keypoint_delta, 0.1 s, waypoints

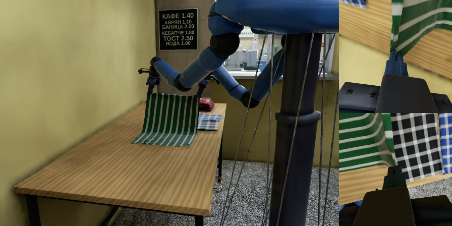R 177 316 1693, -30 92 25, 26 -18 95, 2. L -131 301 1765, -25 86 45, -33 36 -87, 2. Base. Camera 1359, 0 25 97, 100 2 0

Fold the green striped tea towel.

R501499501499499503497501494 L500501500501498504499501496 B500500500
